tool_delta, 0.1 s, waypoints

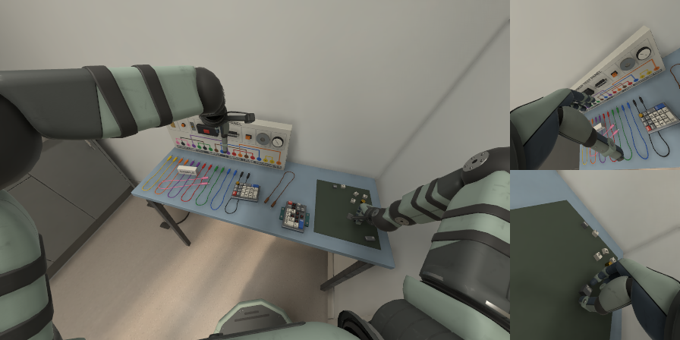R 430 664 337, 0 100 0, 43 0 90, 14, tips 12 20 105, 13 58 105, 6 36 62, -8 34 55. L -94 324 429, 0 100 0, 13 0 -99, 81, tips 13 10 103, 18 -89 104, 3 -89 105, -11 -90 102. Base. Camera 684, 0 73 68, 100 0 0

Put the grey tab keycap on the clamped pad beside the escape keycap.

R499500502500500500501t500500500i500501501m500500499r500500499 L500501500500500500500 B500500500
